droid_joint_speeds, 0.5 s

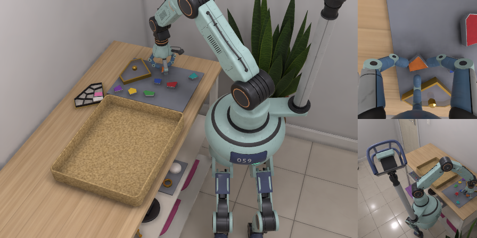R joints 140 48 96 10 44 -99, -448 -345 23, 0 0 -100, 67 -74 0, 41, tips 0 -28 132, 25 14 132, -25 14 133. Torso joints 183. Base. Camera 1107 -228 1241, -71 -3 -71, 0 100 -4

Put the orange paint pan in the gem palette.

[0.00, 0.03, -0.01, 0.01, -0.01, -0.01, 0.80, 0.000, 0.010, 0.000, -0.010, -0.004, -0.001, 0.010, -0.005, -0.001, 0.000, 0.000, 0.000, 0.000]
